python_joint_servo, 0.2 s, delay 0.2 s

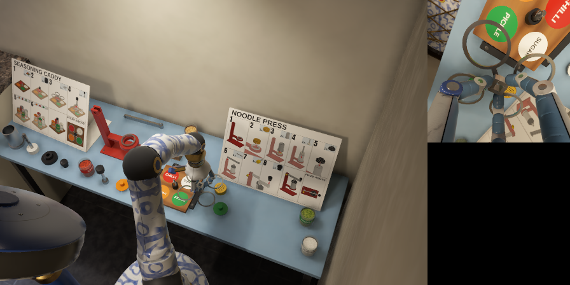R joints -21 31 -29 110 21 43 -6, 495 -19 866, 1 0 -100, 97 -24 1, 23, tips 0 -19 146, 18 10 147, -18 10 146. Torso joints 496. Base. Camera -314 -253 2195, 60 13 -79, 14 -99 -5
arm.servo_j([-0.364, 0.547, -0.506, 1.924, 0.370, 0.755, -0.113])
arm.gripper.move(0.023)
arm.move_thumb(0.000, -0.019, 0.146)
arm.move_index(0.018, 0.010, 0.147)
arm.move_middle(-0.018, 0.010, 0.146)
torso.move(0.496)
base.move(0.000, 0.000, 0.000)

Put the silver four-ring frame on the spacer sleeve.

arm.servo_j([-0.541, 0.619, -0.519, 1.791, 0.401, 0.828, 0.101])
arm.gripper.move(0.009)
arm.move_thumb(0.000, -0.012, 0.144)
arm.move_index(0.006, 0.004, 0.142)
arm.move_middle(-0.007, 0.005, 0.141)
